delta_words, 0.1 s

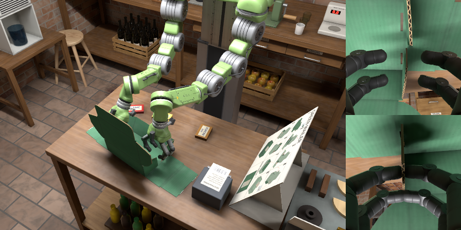R -280 1005 967, -40 81 -42, 71 0 -70, 0, tips 18 -7 129, 18 7 130, -18 5 130, -18 -5 130. L -69 992 863, -9 99 -10, 76 1 -65, 40, tips 18 28 130, 18 -28 130, -18 -28 131, -18 28 130. Base. Camera 1071, 0 67 74, 100 1 0

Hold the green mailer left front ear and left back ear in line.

R left 2 down 14 tipaway 1t500516488i500474480m500474479r500526479 L right 1 down 39 near 2 tipaway 0 open 1t500500500i500499500m500500500r500500500
